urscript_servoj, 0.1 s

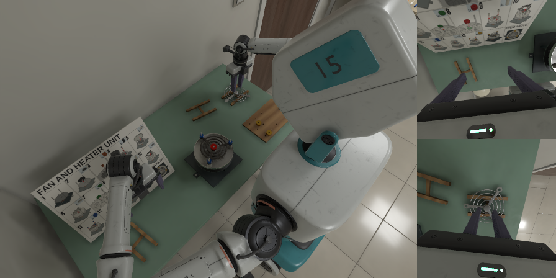R joints 90 40 -104 63 -83 77 27, 576 -332 885, -1 0 -100, -9 -100 0, 34. L joints 114 75 -109 114 -83 91 39, 391 363 999, 0 0 -100, 0 -100 0, 124. Torso joints 390. Camera 59 388 1809, 37 -37 -85, -71 -71 0
servoj([1.5686, 0.7019, -1.8213, 1.1054, -1.4516, 1.3498, 0.4755]) # right
rq_move(188) # right
servoj([1.9908, 1.3040, -1.9051, 1.9957, -1.4433, 1.5907, 0.6796]) # left
rq_move(7) # left
set_torso([0.390])

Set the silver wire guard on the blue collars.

servoj([1.5617, 0.6976, -1.8222, 1.0947, -1.4571, 1.3403, 0.4705]) # right
